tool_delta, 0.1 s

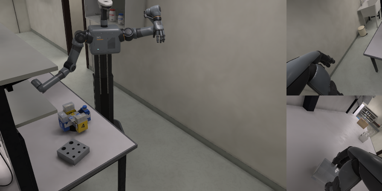R -935 1192 1755, 1 100 -1, -77 1 64, 43, tips 17 15 124, 26 75 125, 6 75 125, -13 40 66. L 142 580 1802, 0 100 0, -32 0 95, 96, tips 17 13 122, 29 -106 123, 6 -107 125, -18 -107 121. Base. Camera 1238, 3 53 85, 100 -6 0

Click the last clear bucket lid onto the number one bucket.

R499500502500500500485t501509498i500496498m500493498r500500500 L500500500
